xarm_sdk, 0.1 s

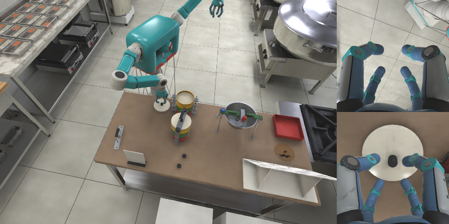R 322 -318 67, 0 0 -100, 94 -33 0, 50, tips 0 -35 123, 28 0 123, 0 28 123, -30 0 123. L 327 367 447, 0 0 -100, 1 -100 0, 42, tips 0 28 123, 28 0 123, 0 -28 123, -28 0 123. Base. Camera 916 -1037 1201, -35 47 -81, 80 60 0
right.set_servo_cartesian([322.2, -318.5, 67.1, 179.8, 0.1, 70.5])
right.set_gripper_position(334)
right.move_thumb(0.0, -34.6, 123.2)
right.move_index(28.5, 0.0, 123.1)
right.move_middle(0.0, 28.3, 123.1)
right.move_ring(-29.8, 0.0, 123.2)
left.set_servo_cartesian([326.7, 367.3, 447.4, 180.0, 0.1, 0.4])
left.set_gripper_position(284)
left.move_thumb(0.0, 27.7, 123.1)
left.move_index(27.8, 0.0, 123.2)
left.move_middle(0.0, -27.8, 123.2)
left.move_ring(-27.8, 0.0, 123.2)
base.move(0.0, 0.0, 0.0)

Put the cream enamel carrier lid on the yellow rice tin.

right.set_servo_cartesian([321.7, -318.4, 65.5, 179.7, 0.1, 70.4])
right.set_gripper_position(294)
right.move_thumb(0.0, -31.6, 122.2)
right.move_index(21.0, 0.0, 121.1)
right.move_middle(0.0, 21.4, 121.1)
right.move_ring(-21.8, 0.0, 121.3)
left.set_servo_cartesian([326.9, 367.4, 447.5, 180.0, 0.0, 0.4])
left.move_thumb(0.0, 27.4, 122.8)
left.move_index(27.2, 0.0, 123.3)
left.move_middle(0.0, -27.2, 123.3)
left.move_ring(-27.2, 0.0, 123.3)
base.move(-0.3, 0.0, 0.0)
